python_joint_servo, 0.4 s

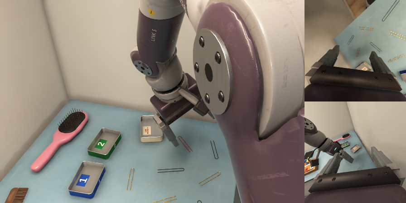R joints -1 -3 47 114 -47 -44 -156, 476 -71 1073, 70 51 -50, 55 -83 -9, 94. L joints -8 39 20 90 42 33 -26, 484 45 925, 2 -38 -93, -4 92 -38, 94. Torso joints 752. Camera 29 318 1404, 74 -29 -61, -41 -91 -5
right.servo_j([-0.012, -0.054, 0.822, 1.995, -0.820, -0.763, -2.723])
right.gripper.move(0.094)
left.servo_j([-0.140, 0.686, 0.356, 1.566, 0.740, 0.584, -0.454])
left.gripper.move(0.094)
torso.move(0.752)

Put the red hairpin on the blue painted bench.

right.servo_j([-0.013, -0.055, 0.822, 1.995, -0.818, -0.762, -2.724])
left.servo_j([-0.138, 0.659, 0.354, 1.592, 0.722, 0.593, -0.441])
